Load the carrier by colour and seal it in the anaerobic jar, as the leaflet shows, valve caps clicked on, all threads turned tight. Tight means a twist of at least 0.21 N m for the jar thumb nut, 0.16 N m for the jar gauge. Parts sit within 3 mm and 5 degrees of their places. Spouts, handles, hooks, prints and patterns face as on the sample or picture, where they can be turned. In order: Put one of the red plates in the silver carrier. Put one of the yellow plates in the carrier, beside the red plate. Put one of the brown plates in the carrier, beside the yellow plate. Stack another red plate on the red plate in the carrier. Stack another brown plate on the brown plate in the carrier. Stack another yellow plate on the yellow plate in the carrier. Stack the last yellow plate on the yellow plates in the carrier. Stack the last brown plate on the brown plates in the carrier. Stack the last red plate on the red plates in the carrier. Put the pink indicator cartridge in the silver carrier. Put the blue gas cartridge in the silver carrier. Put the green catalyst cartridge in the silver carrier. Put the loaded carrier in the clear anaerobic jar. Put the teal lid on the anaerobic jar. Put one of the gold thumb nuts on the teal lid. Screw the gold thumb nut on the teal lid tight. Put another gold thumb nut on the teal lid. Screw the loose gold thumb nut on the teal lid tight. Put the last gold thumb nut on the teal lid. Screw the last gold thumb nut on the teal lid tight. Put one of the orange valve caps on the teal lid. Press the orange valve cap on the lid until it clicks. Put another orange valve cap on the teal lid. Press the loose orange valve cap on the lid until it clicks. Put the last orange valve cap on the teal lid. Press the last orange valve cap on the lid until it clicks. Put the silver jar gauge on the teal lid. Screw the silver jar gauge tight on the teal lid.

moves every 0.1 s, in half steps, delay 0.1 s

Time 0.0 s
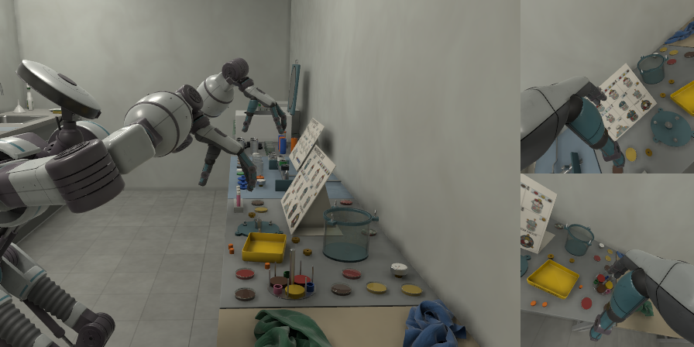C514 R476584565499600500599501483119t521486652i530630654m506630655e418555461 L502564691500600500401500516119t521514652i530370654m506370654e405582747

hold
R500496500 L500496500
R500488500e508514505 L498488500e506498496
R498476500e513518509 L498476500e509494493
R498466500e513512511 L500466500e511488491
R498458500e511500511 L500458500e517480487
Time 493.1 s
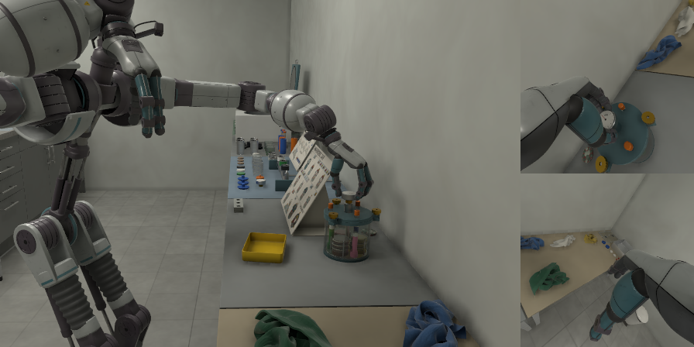C514 R443529474499600500552501414119t521486652i530630654m506630655e348516426 L572602604499600500406499535045t523473653i534409655m509407655e489535712

L502500498500400500500
L502500498500390500500t500501500i500499500m500499500
L504498496502384498500t500502500i500499500m500498500e548518400
L502502496504382500500m500499500
L502498496504388502500t499500500i500503500m500504499e543518382
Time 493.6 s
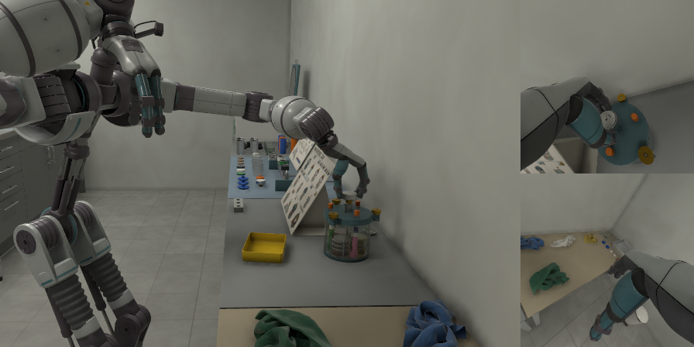C514 R443529474499600500552501414119t521486652i530630654m506630655e349516426 L572602604501600498418499443049t523476653i534407655m509405655e498544692

L500500496504408502500t499497499i500502499m500503499e534506401
L500500498504440500500t499491499i500504499m500504499e525478434
L498502500504490500500t500486498i499506499m500506499e513454485
L500496500502540502500t501485497i499507499m500508498e497450532
L498498502500580502500i499507499
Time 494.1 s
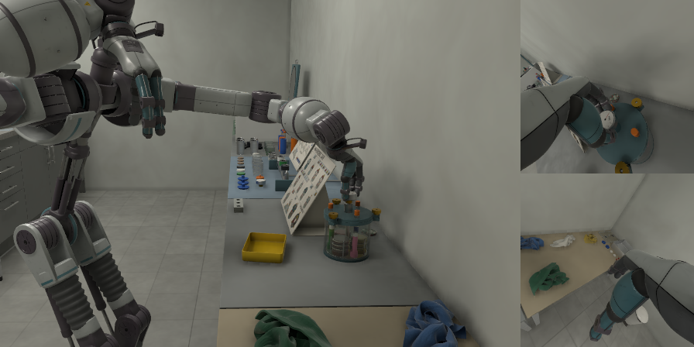C514 R443529474499600501552501414119t521486652i530630654m506630655e348516426 L573602603501600500445501416042t521472653i534410654m509408655e503541680

L498498502500606500500t501488498m500506498
L498498502500618500500t501491499i500505500m500505499
L498498502500618500500t500493499i500504500m500504499
L498498502498610500500t500494499i500503500m500503499e451490592
L498498502498602500500t500496499i499501499m500502499e458482576
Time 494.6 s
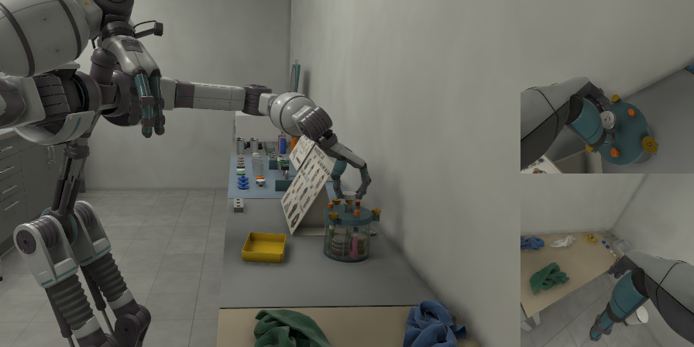C514 R443529474499600501552501415119t521486652i530630654m506630655e348516426 L572602603500600501400500503043t522473653i534411655m509409654e493536706

L498498502498590500500t500497500m500501500
L498498502496572500500t500498500i500501500
L500498502496530500500t500499500i500501500m500501500
L500498500496482500500t500500499m500501500
L502498498498436500500t500501500i500501500m500500499e512536475
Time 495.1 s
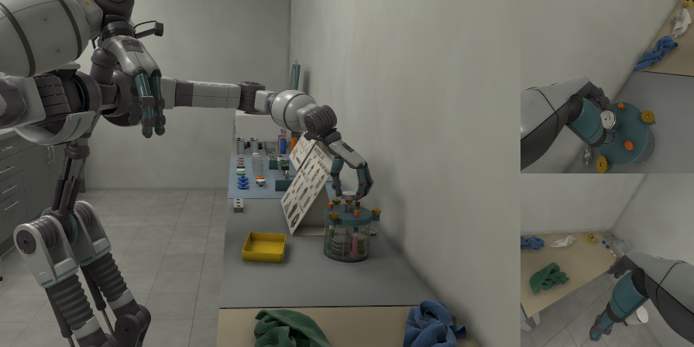C514 R443529474499600500552501414119t521486652i530630654m506630655e348516426 L572602604500600500409500542045t522473653i534409655m509408655e489535713

L502500496500406500500t500501500i500499500m500499500
L502502496500390500500t500501500
L502500498502386498500
L502500498502384500500t500502500i500498500m500499500
L502500498502382500500t499500500i500501500m500501500e547524382
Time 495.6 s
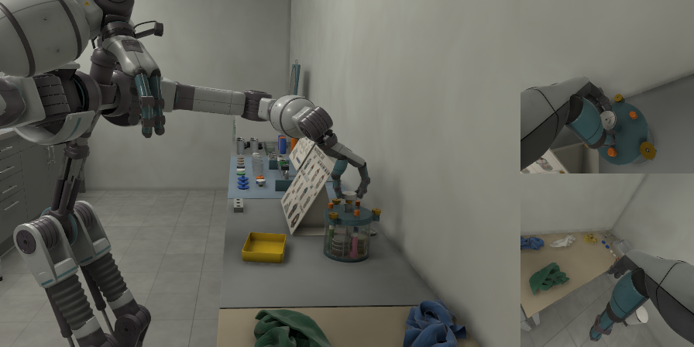C514 R443529474499600500552501414119t521486652i530630654m506630655e349516426 L572602604500600498412499453048t522475653i534408655m509407655e497544695

L502500496504396502500i500501500
L500500496504420502500t500494499i499503499m500503499e531496411
L500502498504450502500t501489498i499505499m500505498e522480444
Lt501484497i499508499m500508498
L498498500502494502500m500508498
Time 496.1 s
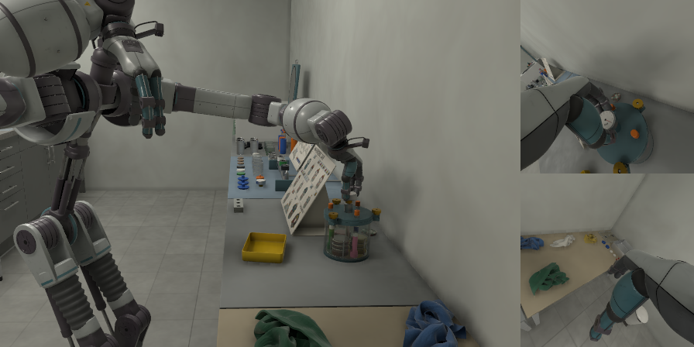C514 R443529474499600500552501414119t521486652i530630654m506630655e349516426 L573602603501600499455500411043t521472652i533410654m509408654e504544678

Lt501486498m500508498
Lt501488498
L500498500502516500500t501490498i499505499m500506498e499480514
L500498502500538500500t500492499i499504499m500505499e495462537
L498498502500568500500t500494499i500503499m500504499
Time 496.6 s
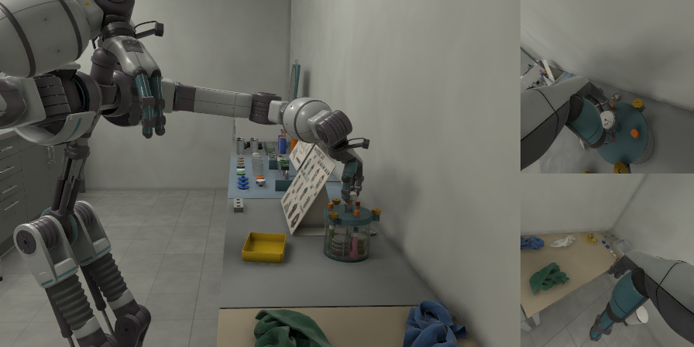C514 R443529474499600501552501414119t521486652i530630654m506630655e349516426 L573602603500600500445500416043t521472653i533410654m509409654e503540680

L498500502500594500500t500495499
L498500504500612500500i500502500m500503499
L496500504498618500500
L496500504498614500500t500492499i499503500m500504499e448490603
L498500504498606500500
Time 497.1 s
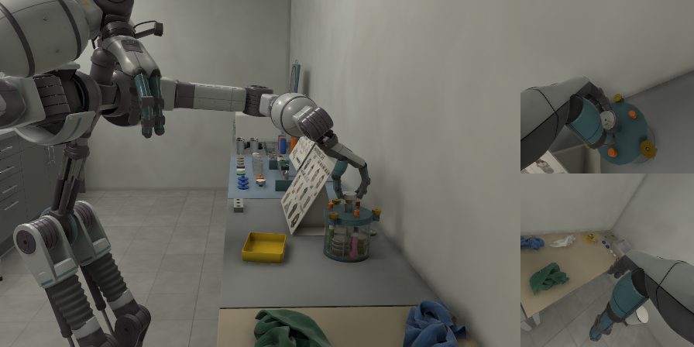C514 R443529474499600501552501414119t521486652i530630654m506630655e348516426 L572602603499600501400499494043t522473653i534410654m509408654e494537704

L500498504498596498500t499493499e463484563
L500500504496580500500
L500500502496554500500t499496500i500502500m500503500
L502500502496504500500t500499500i500501500m500501500
L502500500498458500500t500501500i500499500m500499500e505518490
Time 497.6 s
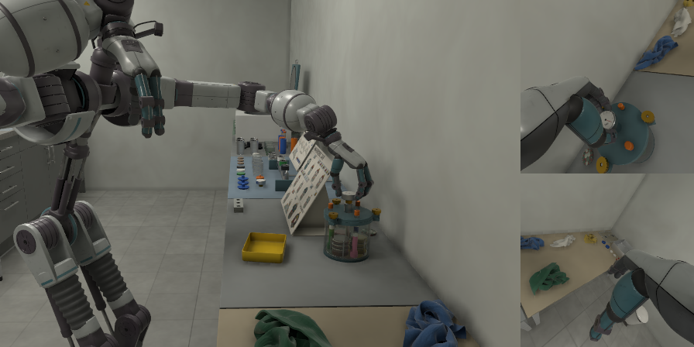C514 R443529474499600501552501414119t521486652i530630654m506630655e348516426 L572602604500600500413500549044t522473653i534410655m509408655e489535713

L502500500500420500500e517546464
L502500498500398500500t500501500i500499500m500499500
L502500498500386500500i500499500m500498500
L504500496502382500500m500499500e550520398
L502500496502382500500
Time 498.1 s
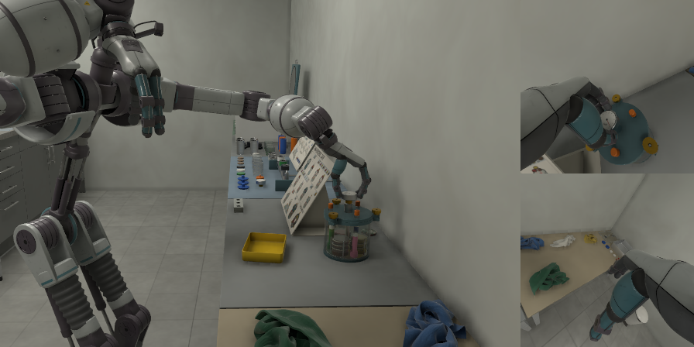C514 R443529474499600500552501414119t521486652i530630654m506630655e349516426 L572602604499600498407499462048t522476653i534408655m509406655e496544698

L502500496504386500500t499500500i500503500m500503500e545518382
L500502496504406500500t500498500i500501500m500501500e534506401
L502500496504438502500t500492499i500504499m500503499e525478432
L500500500504490502500t501486498i499506499m500506498e513452483
L500496502504540500500e497450532
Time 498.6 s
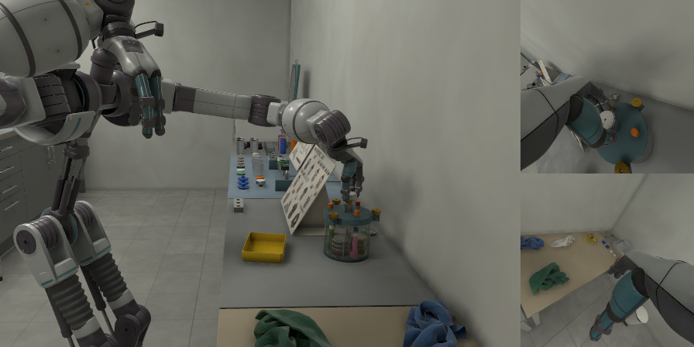C514 R443529474499600500552501414119t521486652i530630654m506630655e348516426 L573603603500600499449500414043t521473653i534410654m509408654e503542680

L498498504502580500500
L496498504500606500500t500490498
L496498504500616500500t500492498i500503499m500504499
L498498504498618500500t499494499i500502500m500503500
L498498504498610500500t498495499m500502500e451490592
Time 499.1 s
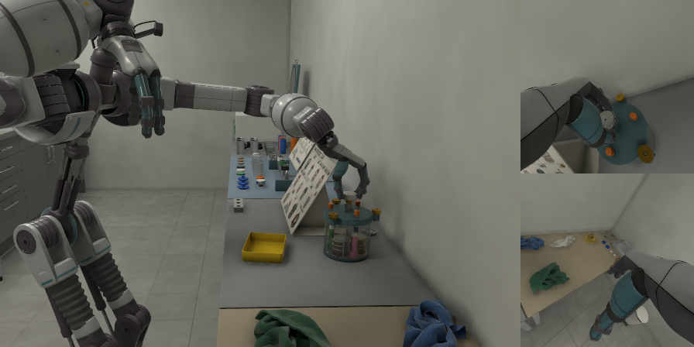C514 R443529474499600501552501414119t521486652i530630654m506630655e348516426 L572603603499600501401500484043t523473653i534411654m509409654e495537702

L498496504498604500500e458482576
L500498504498588500500t498496500i500502500
L500498504496572500500t499497500i500502500m500502500
L500498502496530500500t500499500i500501500m500501500
L502498502496482498500t500500499i499500500m500500499
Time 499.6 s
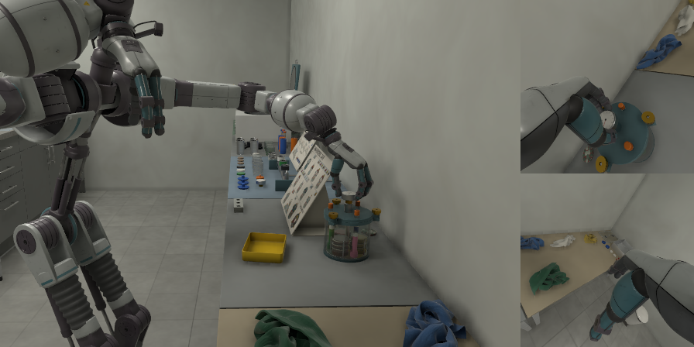C514 R443529474499600501552501415119t521486652i530630654m506630655e348516426 L572602604500600500412499548044t522473653i534410655m509408655e488535713

L502500500498436500500i500499500m500499500e512534477
L502500498500406500500t500501500e524550452
L502502496500390500500i500499499m500498500
L504498496502384498500i500500499m500499500
L502500496502382500500t501501500i500499500m500499500e549516392
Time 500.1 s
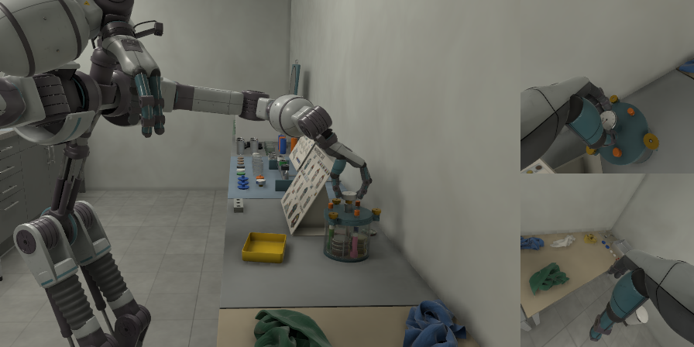C514 R443529474499600500552501414119t521486652i530630654m506630655e348516426 L572602604500600498402499482048t522476653i534408654m509406655e492543705

L502500496502382502500t499500500m500501500
L502498496504398502500i500502500m500504500e541502392
L500502496504420502500t500495499m500503499e533482415
L500498500504464500500t501489498i499505499m500505498e521456458
L500496500504516500500t501484497i499506499m499507498
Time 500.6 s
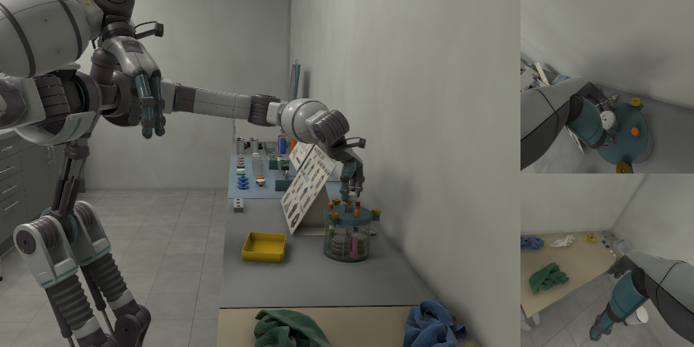C514 R443529474499600500552501414119t521486652i530630654m506630655e349516426 L573603603501600499450499413044t521473653i534410654m509408654e503542680

L498496502502562500500t501485498i499506499m499508498e486466555
L496498502500594502500i499506499
L496498504500612502500t500487498
L498498504500620500500t499490498i500504500m500505499
L498498504500616498500t499493499i500503500m501504499
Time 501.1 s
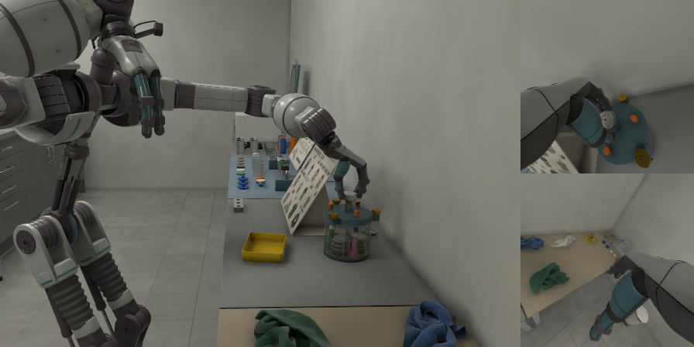C514 R443529474499600501552501414119t521486652i530630654m506630655e348516426 L572602603499600501403500474042t522472653i533411654m508409654e496537700

L498498504498606500500t498495499i500501500m501502500
L500498504498596500500t498497500m500501500e463486563
L500498504496580500500t498499500i499500500
L500498504496554500500i500501500m500501500
L500500502498506500500t500499500i500501500
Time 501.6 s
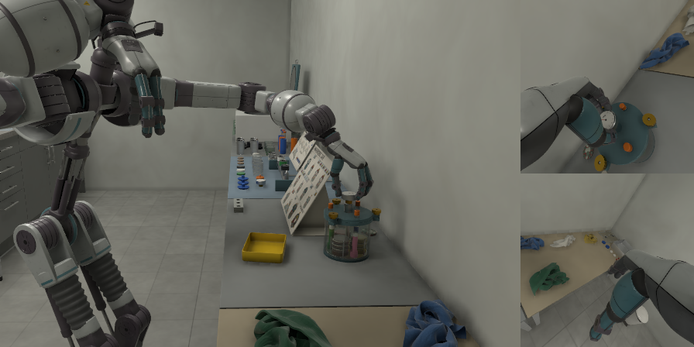C514 R443529474499600501552501414119t521486652i530630654m506630655e348516426 L572602604500600501412499548044t522473653i534409655m509408655e488535713

L502500500498458500500t501500500i500501500m501500500e505514490
L502500498498420500500i500500499m500499500e517546464
L502500496500398500500t501501500i500499500m500498500
L502502496500386500500i500499500
L504498496502382498500t500501500i500499501m500498500
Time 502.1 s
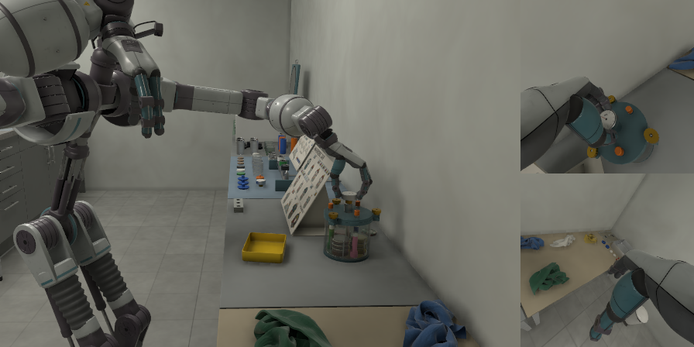C514 R443529474499600500552501414119t521486652i530630654m506630655e349516426 L572602604499600498402499482047t522475654i534408655m509406655e494543703

L502500498504382500500t500501500i500499500m500499500e549518386
L502500496504388500500t500499500i500503500m500503500e545510384
L502498496504408500500t500497499i499503499m500502499e536490403
L500500498504438502500t500491499i499505500m500504499e527470434
L500498500504490502500t500486498i499506499m500506498e511456485
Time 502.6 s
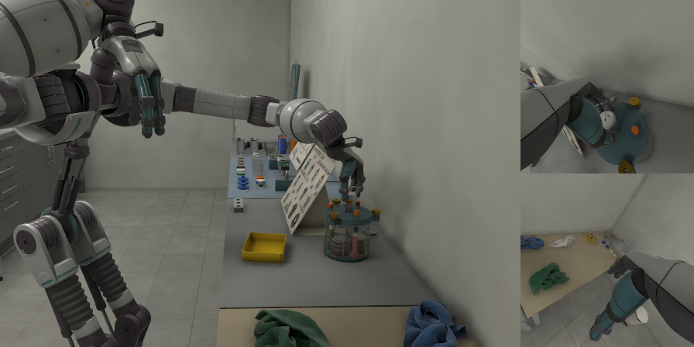C514 R443529474499600500552501414119t521486652i530630654m506630655e349516426 L573603603501600499449500414045t522474653i534410655m509408654e503544680

L500498502502538500500t501487498
L498498504500580500500t501490498e476472576
L498498504500606500500t501493498i500503499m500503499
L498498504500618500500t500495499i500502500m500502500
L498498504500618500500t499496500i500501500m500501500
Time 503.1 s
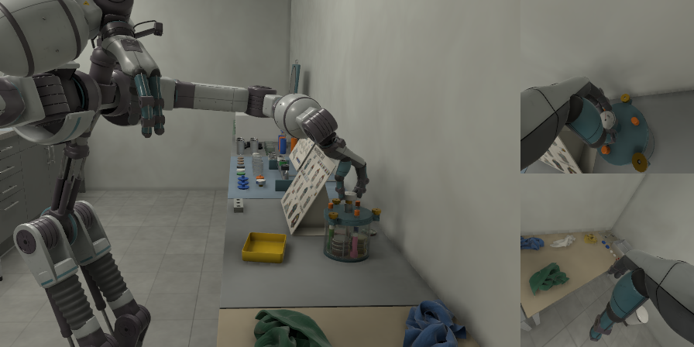C514 R443529474499600501552501414119t521486652i530630654m506630655e348516426 L572603603500600501406500465043t523473653i534411654m509409654e497537697

L498498504498610500500
L498498504498602500500t499495499e458488576
L500498504498588500500t498497499i500501500m500501500
L500498504496572500500m500501500
L500498502496530500500t499499500i500501500
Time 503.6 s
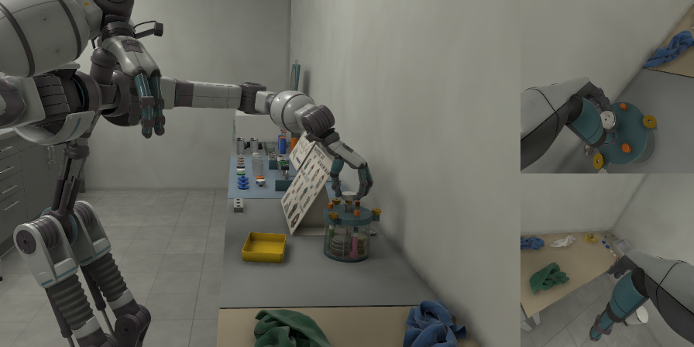C514 R443529474499600501552501414119t521486652i530630654m506630655e348516426 L572602604500600502409499541044t522473653i534410655m509408655e490535711

L502500500496482498500t501500501i500501500m500500499
L502500498498436500500i499500500m500499500e512534477
L500500498500406500500t501501500i500499500e524550452
L502500496500390500500i500499500m500498501
L504498496500384498500t500499500i500501500m500501500
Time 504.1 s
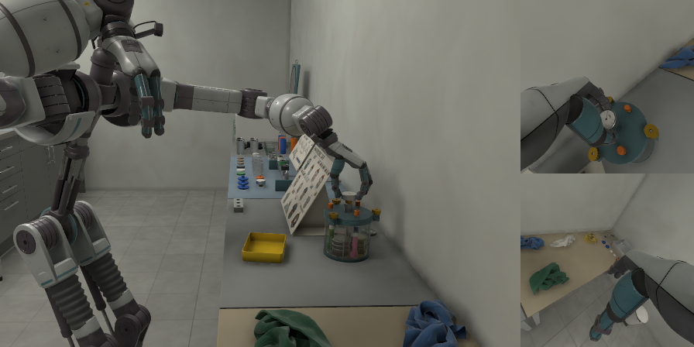C514 R443529474499600500552501414119t521486652i530630654m506630655e348516426 L572602604499600499400499492047t522475654i534408655m509407655e492543705

L502500496502382500500t500502500i500499500m500498500e549518392
L502502498504382502500t499499500i500502500m500501500
L504498496504398502500t499498499e541502390
L500502496504420502500m500504500e531480415
L500496500504450500500e522470446
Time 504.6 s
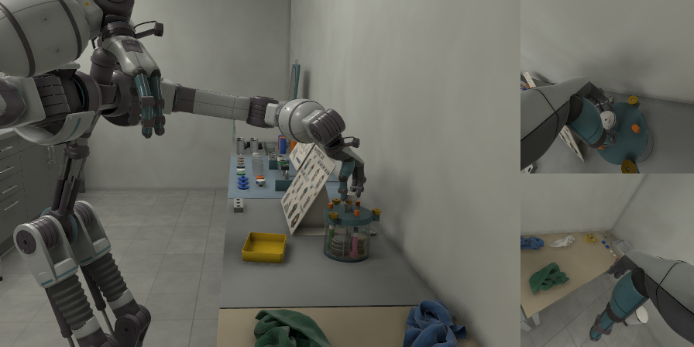C514 R443529474499600500552501414119t521486652i530630654m506630655e349516426 L573603603500600498446499416046t521474653i534410655m509407655e502545681

L498496502504478500500
L498500502502494502500i499501499m500503499
Lm500503499
Lt499500500i500501500
L500500500500512500500t500491499i500505500m500505499e499482510
